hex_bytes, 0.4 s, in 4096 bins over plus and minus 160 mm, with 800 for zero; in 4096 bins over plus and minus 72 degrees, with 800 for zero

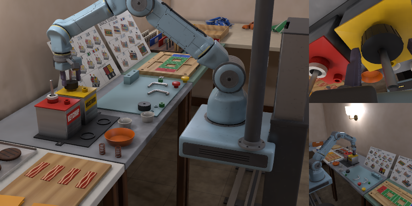R -349 530 1511, 0 100 0, 60 0 80, 63. Base. Camera 688, 0 38 93, 100 1 0

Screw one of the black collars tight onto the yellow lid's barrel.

6DF8808027F87FC2951F7800800800
